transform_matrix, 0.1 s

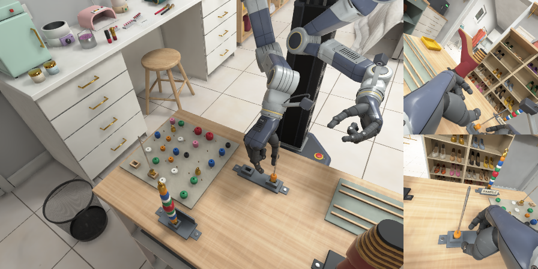R 551 99 63, 16 34 -93, 91 -42 0, 18, tips 15 24 124, 15 70 125, 7 44 74, -10 40 66, -21 39 59. L 445 236 171, 78 -60 -18, -61 -79 0, 21, tips 15 -21 125, 15 -72 125, 6 -44 74, -10 -40 66, -22 -39 60. Base. Camera 992 237 652, -55 -45 -71, -55 83 -9
right matrix: 0.385 0.909 0.159 0.551 0.843 -0.416 0.342 0.099 0.377 0.002 -0.926 0.063; gripper: 0.018; thumb: 0.015 0.024 0.124; index: 0.015 0.070 0.125; middle: 0.007 0.044 0.074; ring: -0.010 0.040 0.066; little: -0.021 0.039 0.059
left matrix: 0.142 -0.607 0.782 0.445 -0.104 -0.795 -0.598 0.236 0.984 0.004 -0.176 0.171; gripper: 0.021; thumb: 0.015 -0.021 0.125; index: 0.015 -0.072 0.125; middle: 0.006 -0.044 0.074; ring: -0.010 -0.040 0.066; little: -0.022 -0.039 0.060
base: 0.000 0.000 0.000

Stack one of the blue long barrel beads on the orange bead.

right matrix: 0.397 0.903 0.162 0.552 0.837 -0.429 0.340 0.055 0.377 0.001 -0.926 0.071; gripper: 0.019; index: 0.015 0.071 0.125; middle: 0.007 0.044 0.073; ring: -0.010 0.041 0.065
left matrix: 0.143 -0.607 0.782 0.445 -0.105 -0.795 -0.598 0.236 0.984 0.003 -0.177 0.172; little: -0.021 -0.039 0.060
